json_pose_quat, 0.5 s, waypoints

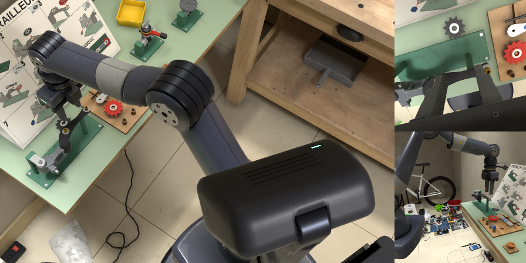R 551 221 134, -1 0 -100, 38 -93 0, 40. Base. Camera -107 352 1147, 37 -31 -87, -56 -83 6
{"arm": {"position": [0.551, 0.221, 0.134], "rotation": [0.001, -0.981, -0.193, 0.003], "gripper": 0.040}, "base": [0.000, 0.000, 0.000]}

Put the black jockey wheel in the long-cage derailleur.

{"arm": {"position": [0.593, 0.229, 0.104], "rotation": [-0.004, -0.981, -0.192, 0.005], "gripper": 0.058}}
